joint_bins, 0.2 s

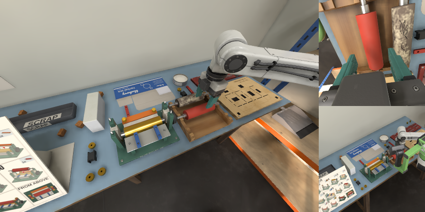R joints 78 86 -90 129 87 -93 -37, 729 -164 122, 0 0 -100, 100 -4 0, 66. Torso joints 357. Base. Head -25 50. Camera 512 162 474, 58 -27 -76, -43 -91 0

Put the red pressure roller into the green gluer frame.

128 125 122 128 122 131 128 180 128 128 128 128 128 128
